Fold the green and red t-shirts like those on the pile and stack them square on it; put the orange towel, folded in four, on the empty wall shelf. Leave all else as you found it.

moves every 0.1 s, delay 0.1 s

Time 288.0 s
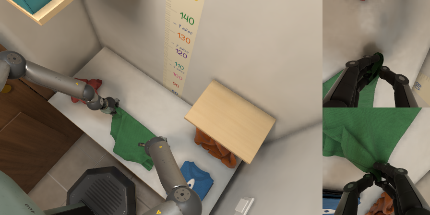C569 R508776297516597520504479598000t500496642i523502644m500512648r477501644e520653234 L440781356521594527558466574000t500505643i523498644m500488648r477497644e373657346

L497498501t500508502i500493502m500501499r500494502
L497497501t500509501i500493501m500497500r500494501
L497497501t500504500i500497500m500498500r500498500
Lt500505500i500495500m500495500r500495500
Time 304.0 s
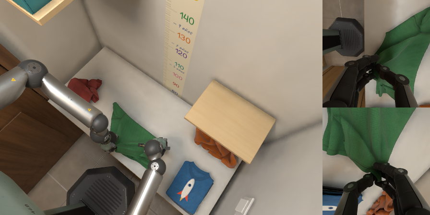C569 R507773296516596521505478597000t500496642i523502644m500512648r477501644e472710200 L443769300501600502562498579000t500505642i523497644m500487647r477497644e393658338

R483467489502504500500 L492474511505500497500
R484468489502504500500 L492474509504500496500
R485469489502504500500 L493473509504500496500e491482509
R485469489501504499500 L492473508505500497500e493480509
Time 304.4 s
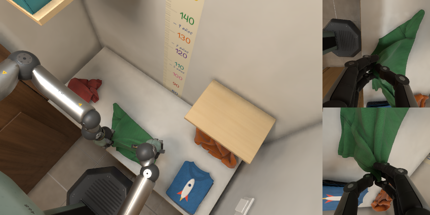C569 R500760292518596524511474596000t500496642i523502644m500512648r477501644e460713197 L440758305507599508561490578000t500505642i523497644m500487647r477497644e388652343

R485468489502504499500 L492472507505500497500e493481508
R484468489502503499500 L491471506505500496500e492482507
R483469489502503499500 L491471505505500496500
R483468489503503499500 L490470505505500496500
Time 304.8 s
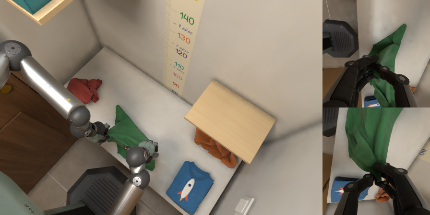C569 R494746287520595526515471595000t500496642i523502644m500512648r477501644e448714196 L437746308512598515561480577000t500505642i523497644m500487647r477497644e384643347

R485469488503502499500 L490471505506500496500e501471503
R485469488503502499500 L490470505506500496500e504464502
R484469488503503499500e481498502 L492469504505500496500e506461500
R484468488503503499500 L491468504505499497500e505464499
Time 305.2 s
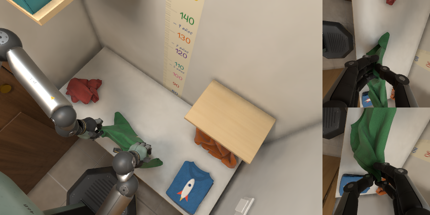C569 R487732282522593529518466592000t500496642i523502644m500512648r477501644e438713195 L433733311519595523559470575000t500505642i523497644m500487647r477497644e383631348

R484469488502502499500e485498502 L491468504505499497500e503465497
R484470489502502499500e493501499 L492468504505500496500e503460494
R487476491502502499500e503502496 L493475504504500497500e502468494
R491481493502502499500e504500496 L495480502503500498500e500480497
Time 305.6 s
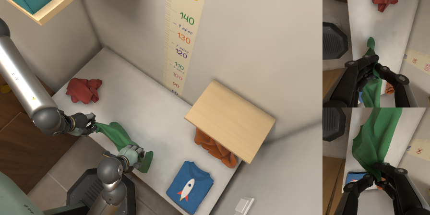C569 R480719278525591532521462590000t500496642i523502644m500512648r477501644e432713194 L429719314524592530556461573000t500505642i523497644m500487647r477497644e385614347

R496491496e501500500 L498490500
L500496500501500500500
hold
L499500499
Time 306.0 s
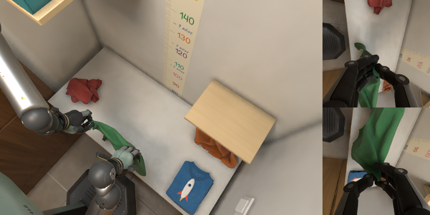C569 R478714276526591533522461589000t500496642i523502644m500512648r477501644e432713193 L428714315526591533556458572000t500505642i523497644m500487647r477497644e385609346

hold
hold
hold
hold
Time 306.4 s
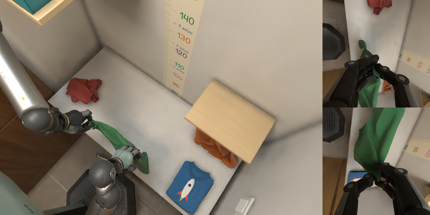C569 R478714276526591533522461589000t500496642i523502644m500512648r477501644e432713193 L428714315526591533556458572000t500505642i523497644m500487647r477497644e385609346

hold
hold
hold
hold
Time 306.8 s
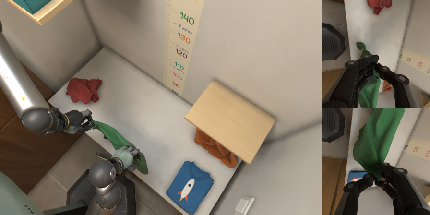C569 R478714276526591533522461589000t500496642i523502644m500512648r477501644e432713193 L428714315526591533556458571000t500505642i523497644m500487647r477497644e385609346

hold
hold
hold
hold
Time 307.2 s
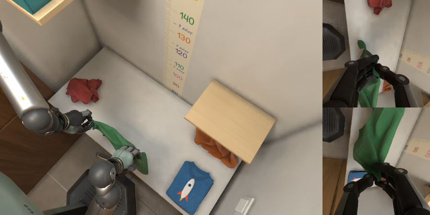C569 R478714276526591533522461589000t500496642i523502644m500512648r477501644e432713193 L428714315526591533556458571000t500505642i523497644m500487647r477497644e385609346

hold
hold
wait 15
B498500500
B489500500
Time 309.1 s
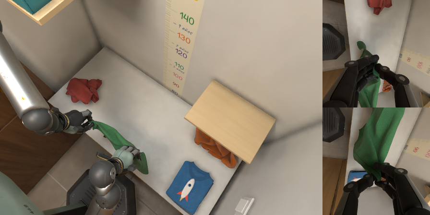C569 R478714276526591533522461589000t500496642i523502644m500512648r477501644e432713193 L428714315526591533556458571000t500505642i523497644m500487647r477497644e385609346

B475500500
B461500500
B451501500
B443501500
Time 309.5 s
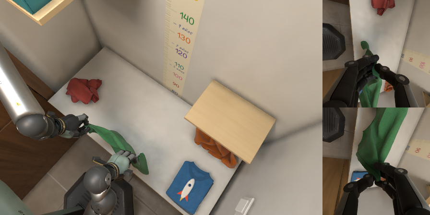C569 R472714270526591533523461589000t500496642i523502644m500512648r477501644e426713185 L423714308526591533556458572000t500505642i523497644m500487647r477497644e379609338

B442500500
B448500500
B456501500
B468500500
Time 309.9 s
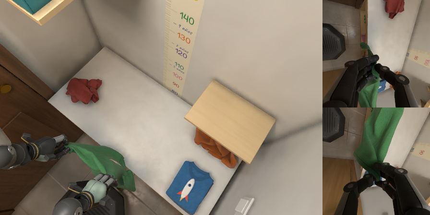C569 R455713248527590534522460589000t500496642i523502644m500512648r477501644e411713166 L406713287526590534556457571000t500505642i523497644m500487647r477497644e364609319

B483500500
hold
hold
hold
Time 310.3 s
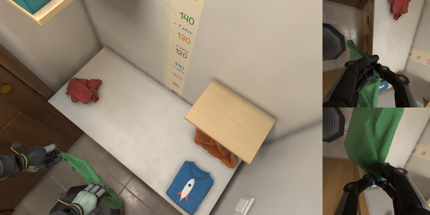C569 R450713241526590534522460589000t500496642i523502644m500512648r477501644e405713159 L400713280526590534556457571000t500505642i523497644m500487647r477497644e357609312

hold
hold
hold
hold
